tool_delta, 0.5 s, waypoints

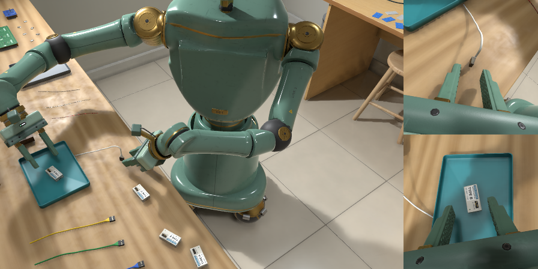R -429 755 668, 50 76 -41, -64 1 -77, 51. L -197 783 695, -71 64 29, 37 0 93, 31. Camera 809, 1 70 71, 100 -1 0

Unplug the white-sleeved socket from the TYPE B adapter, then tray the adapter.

R534464434500500500519 L522512418500500500539
